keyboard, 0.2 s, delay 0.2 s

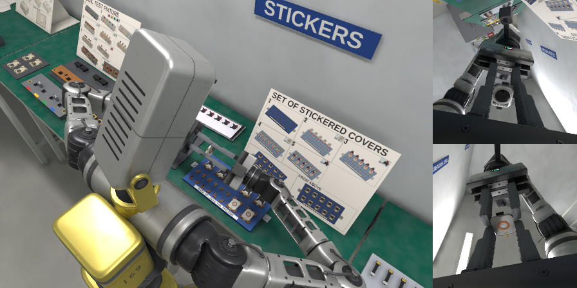R -12 698 562, -83 -24 50, -53 57 -62, 29. L -21 715 584, 76 0 -65, 53 -58 62, 29. Base. Camera 899, 0 76 65, 100 0 0

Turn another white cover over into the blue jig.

R> x2 L> z7
